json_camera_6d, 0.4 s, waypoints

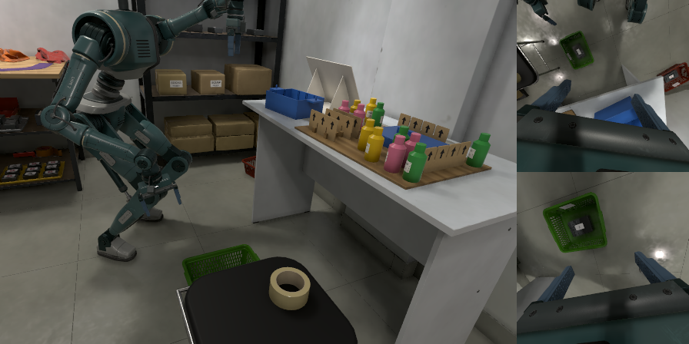R -359 132 1185, 13 84 52, -89 33 -31, 110. L -98 -488 1268, -7 90 43, 15 -42 90, 110. Base. Camera 1119, 7 -90 -43
{"right": {"position": [-0.359, 0.132, 1.185], "rotation": [0.434, 0.423, -0.795, -0.891, 0.334, -0.309], "gripper": 0.110}, "left": {"position": [-0.098, -0.488, 1.268], "rotation": [-0.987, -0.125, 0.104, 0.147, -0.417, 0.897], "gripper": 0.110}, "base": [0.000, 0.000, 0.000]}

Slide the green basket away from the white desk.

{"right": {"position": [-0.359, 0.132, 1.185], "rotation": [0.434, 0.422, -0.796, -0.891, 0.333, -0.309], "gripper": 0.110}, "left": {"position": [-0.098, -0.488, 1.268], "rotation": [-0.987, -0.125, 0.103, 0.147, -0.416, 0.898], "gripper": 0.110}, "base": [-0.001, -0.039, -0.023]}
